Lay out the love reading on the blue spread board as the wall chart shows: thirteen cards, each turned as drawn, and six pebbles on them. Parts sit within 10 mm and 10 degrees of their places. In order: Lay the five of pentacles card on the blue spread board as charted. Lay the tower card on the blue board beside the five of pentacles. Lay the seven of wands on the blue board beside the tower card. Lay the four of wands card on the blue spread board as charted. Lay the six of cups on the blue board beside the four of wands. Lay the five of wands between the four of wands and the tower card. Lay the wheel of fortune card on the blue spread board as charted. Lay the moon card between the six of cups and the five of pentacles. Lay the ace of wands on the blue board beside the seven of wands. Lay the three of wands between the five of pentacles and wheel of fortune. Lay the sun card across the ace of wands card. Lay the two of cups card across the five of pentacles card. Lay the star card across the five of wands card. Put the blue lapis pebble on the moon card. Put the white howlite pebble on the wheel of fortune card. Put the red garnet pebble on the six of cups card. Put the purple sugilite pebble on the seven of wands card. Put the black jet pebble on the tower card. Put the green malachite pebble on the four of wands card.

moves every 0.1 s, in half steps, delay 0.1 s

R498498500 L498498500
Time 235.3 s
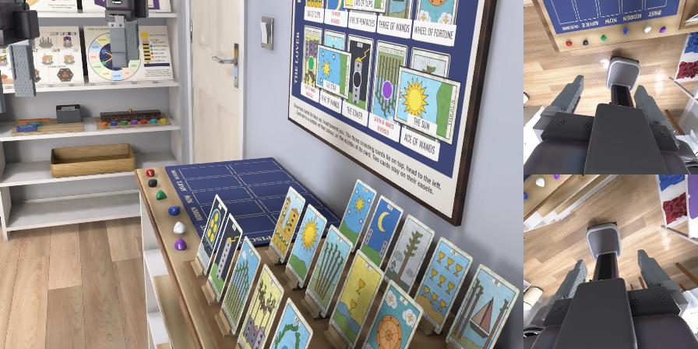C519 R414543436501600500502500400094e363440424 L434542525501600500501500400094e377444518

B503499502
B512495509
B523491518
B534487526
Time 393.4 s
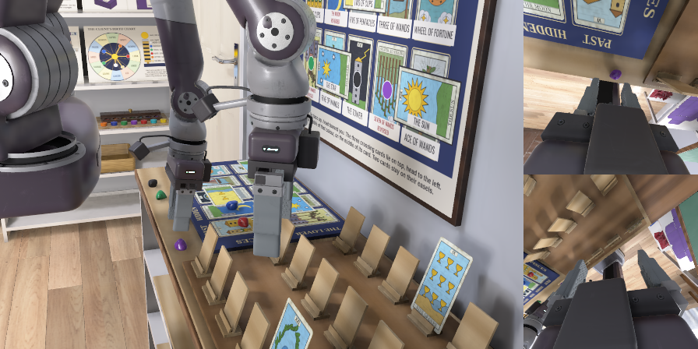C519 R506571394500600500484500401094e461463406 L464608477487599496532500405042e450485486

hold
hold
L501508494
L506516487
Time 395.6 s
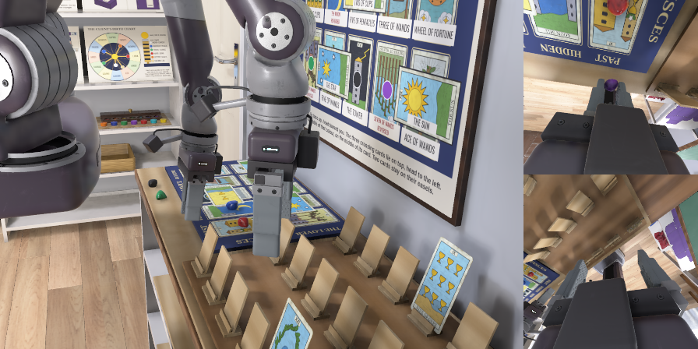C519 R506571395500600500484500401094e461463406 L472607491489599493533497406024e452485500

L549498615502500495500
L548500616
L546500616504500495500
L546500616504500495500
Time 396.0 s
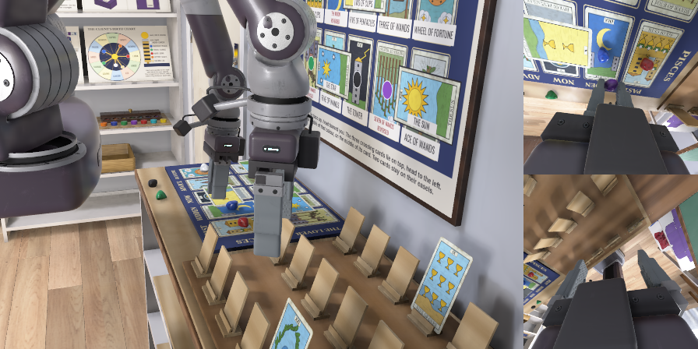C519 R506571395500600500484500401094e460462406 L482607516492599493533496406024e455488516

L547500614504500495500
L549498615506500496500
L547498614506500496500
L548502616506500496500
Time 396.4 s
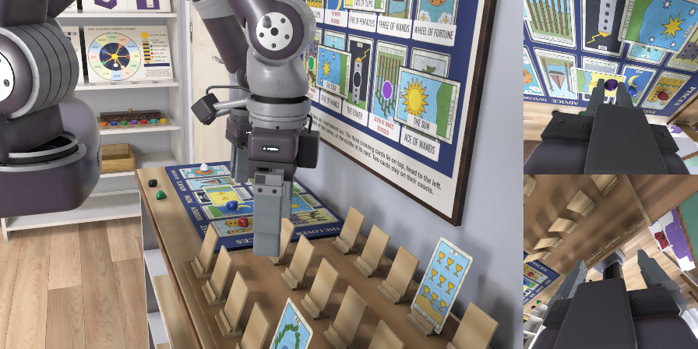C519 R506571395500600500484500401094e460462406 L493606541495600495533497406024e457495529

L547506614
L542520605
L536534589505500498500
L521540551
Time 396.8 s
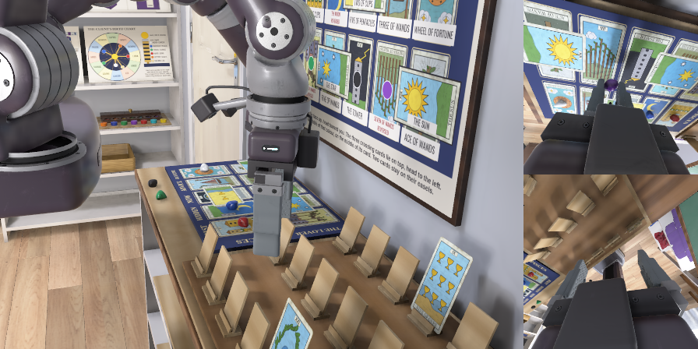C519 R506571395500600500484500401094e460462406 L502610564495600497533498406024e460508540

L507534519
L499522502
L498510499500500500510
L498502499499500502509
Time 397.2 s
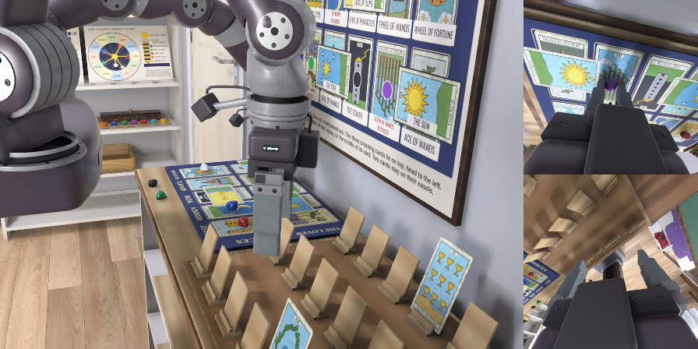C519 R506571395500600500484500401094e460462406 L504616568496600499533500406024e461513541

hold
hold
hold
hold
hold
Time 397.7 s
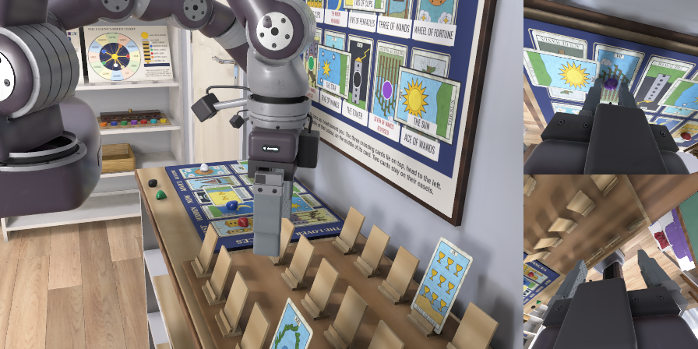C519 R506571395500600500484500401094e460462406 L504616568495600498533500406033e461514541

hold
L488476497
L472454494500500500509
L430454485499500502500
L392466477500500504500
